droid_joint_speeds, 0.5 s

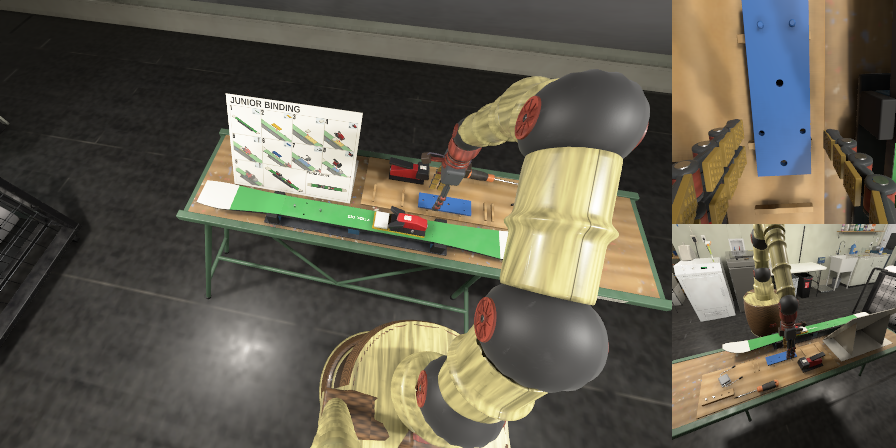R joints 6 20 34 87 0 39 88, 604 -56 61, -1 0 -100, -100 7 1, 72. Torso joints 257. Base. Camera 42 200 871, 45 6 -89, 14 -99 0

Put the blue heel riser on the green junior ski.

[0.00, 0.02, 0.01, -0.02, 0.00, -0.02, 0.00, 0.45, 0.000, 0.000, 0.000, 0.000]
